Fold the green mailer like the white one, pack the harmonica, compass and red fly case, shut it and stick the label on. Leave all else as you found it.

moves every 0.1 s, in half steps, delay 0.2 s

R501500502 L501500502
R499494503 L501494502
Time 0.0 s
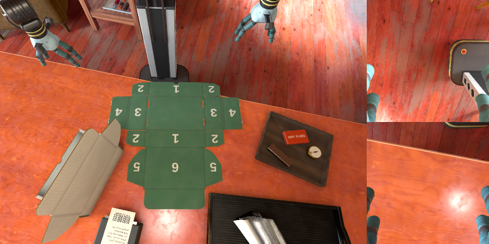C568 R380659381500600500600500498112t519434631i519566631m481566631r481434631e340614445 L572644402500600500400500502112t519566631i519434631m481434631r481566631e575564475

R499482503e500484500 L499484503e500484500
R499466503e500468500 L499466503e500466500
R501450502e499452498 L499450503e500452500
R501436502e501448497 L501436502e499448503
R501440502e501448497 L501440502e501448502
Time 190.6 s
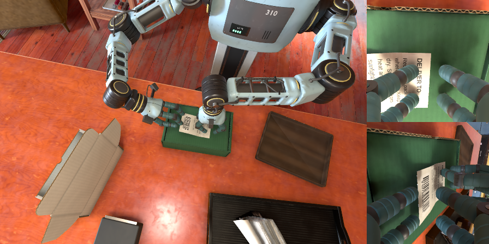C568 R497659318582556488556417492018t519482631i519517631m481517631r481482631e447637400 L527665314510599495599490487021t519519631i519483631m481482631r481518631e598610325

Rm500501500 Lm500488503
hold
Li500483504
Lm500487503
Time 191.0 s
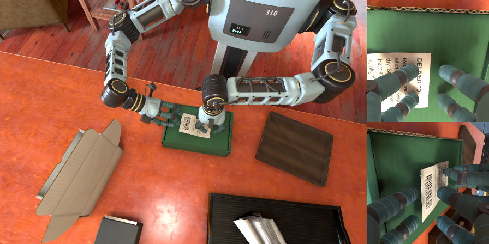C568 R496659318581558489557418492019t519482631i519518631m481518631r481482631e446637400 L528665314510599495599490487021t519519631i519482631m481482631r481518631e598610325

hold
hold
Li500482503
R499502498 Lm500487503
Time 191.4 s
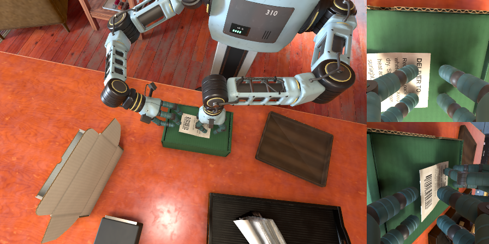C568 R496659318581558489557418492019t519482631i519518631m481518631r481482631e446637400 L528665314510599495599490487021t519519631i519482631m481482631r481518631e598610325

R497502499
Lm500487503
Li500482504
hold
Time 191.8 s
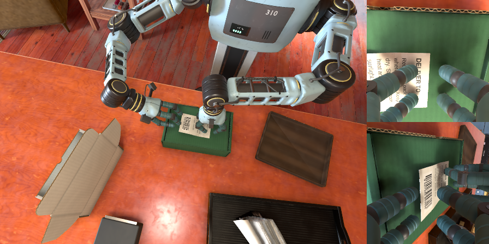C568 R496659318581558489557418492019t519482631i519518631m481518631r481482631e446637400 L528665314510599495599490487022t519519631i519482631m481481631r481518631e598610325

hold
R470474526501500510500 L489500505501500497500
R439446552503500518500 L472478511500500500500
R419422577504500526500 L441474520500500508500
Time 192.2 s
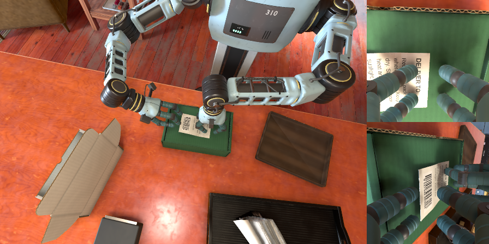C568 R495659319580559489558419492019t519482631i519518631m481518631r481482631e446636401 L528664314510599495599490487022t519519631i519481631m481481631r481518631e598610325

R424416586504500526500 L421480529500500513500i500491501m500498500
R452436567502498520500 L420500531500500513500i500509498m500508498
L433520527501500510500i500514497m500510498
R497488511 L457536515i500513497m500508498
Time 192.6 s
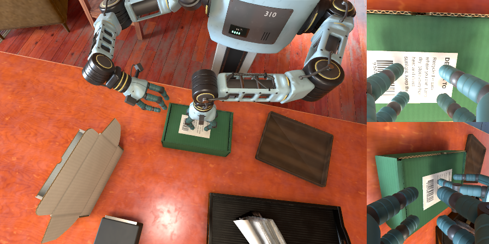C568 R482646331571569489569428490019t519482631i519518631m481518631r481482631e441625412 L515662317505600496599495487036t519519631i519467634m481472633r481518631e589609329

L478540505i500508498
L494528502500500506500
L504522499500500508500
Re500502500 L506512500e512502492
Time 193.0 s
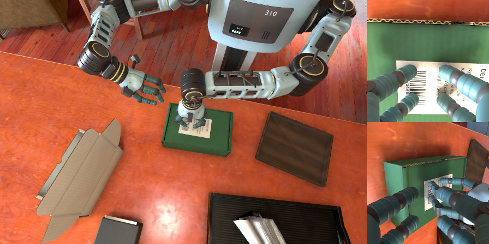C568 R481645333570571490570429491019t519482631i519518631m481518631r481482631e441624412 L509665319501600497599498487022t518520631i519481630m481483630r481518631e585612332

L503502497500500500500r500501501
L499498484498500494500t500499500i500503500m500503500r500498500
L497496470498500492500t500495499i500508498m500508498r500493498
L499508471t500493498i500510497m500510497r500490497
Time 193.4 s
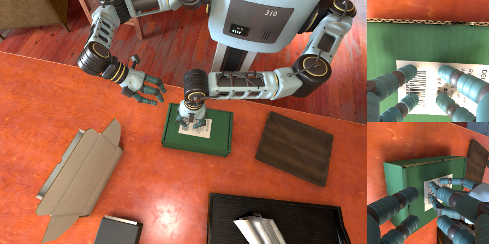C568 R481645333570571490570429491019t519482631i519518631m481518631r481482631e441624412 L509665319500600497599500487021t519519631i519482631m481482631r481518631e585611331

L503520482t500502501i500497501m500496501r500503501
L506520494499500504500i500493502
L507518496500500508500t500506502i500490503m500490503
L505508496t500507502i500489503m500489503r500507502
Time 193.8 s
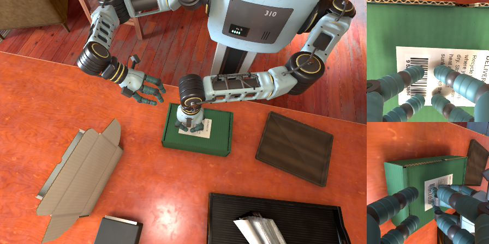C568 R481645333570571490570429491019t519482631i519518631m481518631r481482631e441624412 L509665315502600497599498487009t519514629i519488629m481488629r481513629e583611333

L509500495500500500500t500509502i500489503m500489503r500509502
L536496489499500496500t500510503i500489503m500489503r500510503
L564496482498500494500i500491503m500491503r500508503
L562508483498500494500t500503501r500503501
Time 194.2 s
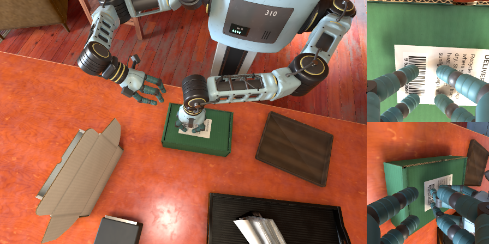C568 R481645333570571490570429491019t519482631i519518631m481518631r481482631e441624412 L510665314500600497599500487025t519520631i519479631m481479631r481519631e586611331

L541522490t500498500i500500501m500499501r500498500
L520526496501500502500t500496499i500504500m500501500r500497499e516508491
L512526498502500506500i500510499m500504499
Li500512499m500506499
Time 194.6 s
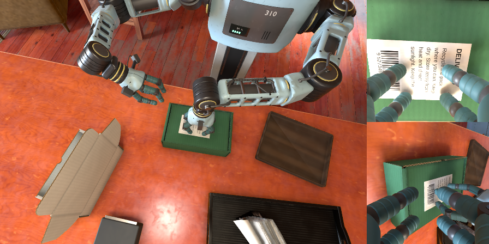C568 R481645333570571490570429491019t519482631i519518631m481518631r481482631e441624412 L517665312500600496599500487037t519522632i519468633m481473633r481521632e592611327

Li500515499m500508499
Li500516498m500508499
Li500518498m500507499
Li500520497m500506499
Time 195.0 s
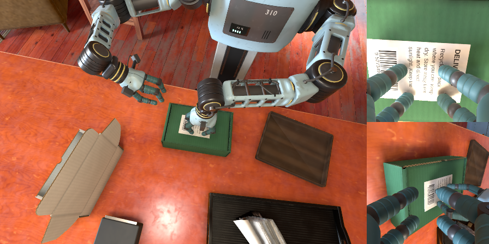C568 R481645333570571490570429491019t519482631i519518631m481518631r481482631e441624412 L517665312496600498599503487033t519519631i519470633m481477632r481519631e595611326

Li500521496m500502499
Li500521495m500499500
Lt500500501i500517495
R502498499 Li500503499r500502502
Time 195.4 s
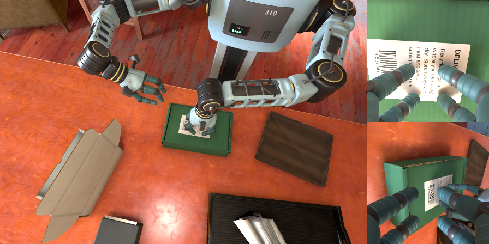C568 R481645333570571490570429491019t519482631i519518631m481518631r481482631e441624412 L518665312497600498599502487015t519518630i519486630m481482631r481517630e595611326

L504520499500500500500t500502502i500493502r500503502
Lt500503502i500489503
Lt500504502r500504502
Lr500505502
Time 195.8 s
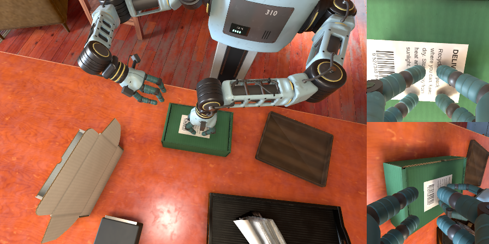C568 R481645333570571490570429491019t519482631i519518631m481518631r481482631e441624412 L518665312498600497599502487012t519517630i519488630m481481631r481516630e594611326

Lt500505503i500497501m500499501
Li500497501r500506503
L502500499t500506503i500496501
L504462499r500507502
L516432497t500507502i500499500m500499500r500507502
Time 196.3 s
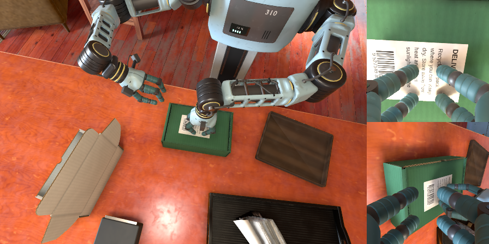C568 R481645333570571490570429491019t519482631i519518631m481518631r481482631e441624412 L518665312498600497599501487019t519517631i519481631m481481631r481517631e594611326

L539414496t500501500r500502500
L568424496500500500500t500498499m500500499r500498499
L593444490501500497500t500497499i500501500e579474478
L608462485503500497500t500498499r500497499e592480478
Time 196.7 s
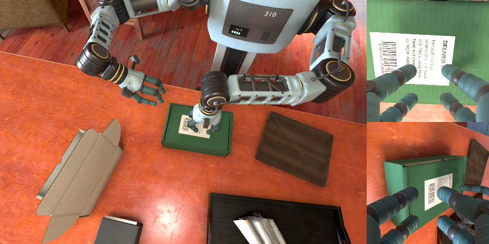C568 R481645333570571490570429491019t519482631i519518631m481518631r481482631e441624413 L522653311498600497599502487025t519522633i519480631m481480631r481522632e600606324

L618470482
L622474481503500497500t500499499
L622472483503500497500
L601478488503500497500
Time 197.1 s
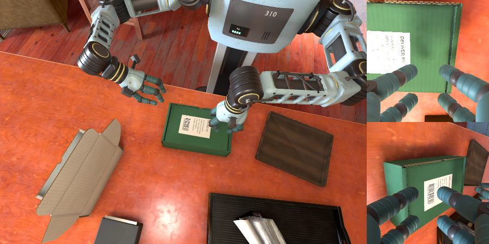C568 R481645332570570490570429491019t519482631i519518631m481518631r481482631e441624412 L541647308498600498599501487022t519519632i519481631m481481631r481519631e617604321

L565486493
hold
L508498500501500497500
L503500501
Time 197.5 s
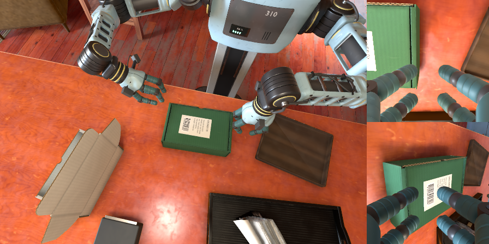C568 R481645333570571490570429491019t519482631i519518631m481518631r481482631e441624413 L554645306499600499599501487022t519519631i519481631m481481631r481519631e628604321

hold
hold
hold
hold
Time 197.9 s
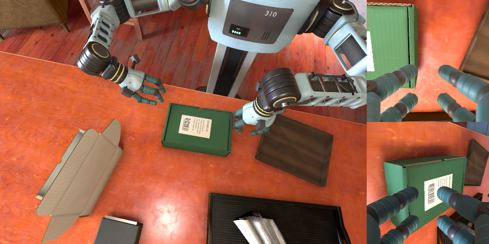C568 R481645333570571490570429491019t519482631i519518631m481518631r481482631e441624413 L554645306500600500599500487022t519519631i519481631m481481631r481519631e628604321

R503500501
hold
hold
hold
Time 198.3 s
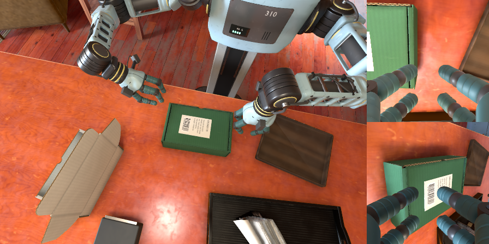C568 R481645333570571490570429491019t519482631i519518631m481518631r481482631e441624413 L554645306500600500599500487022t519519631i519481631m481481631r481519631e628604321

hold
hold
hold
hold
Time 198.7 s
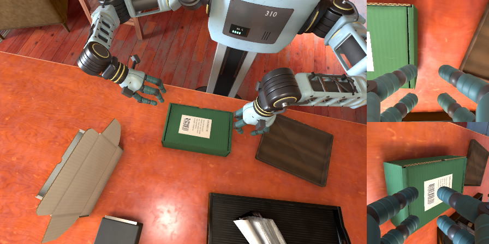C568 R481645333570571490570429491019t519482631i519518631m481518631r481482631e441624412 L554645306500600500599500487022t519519631i519481631m481481631r481519631e628604321

done
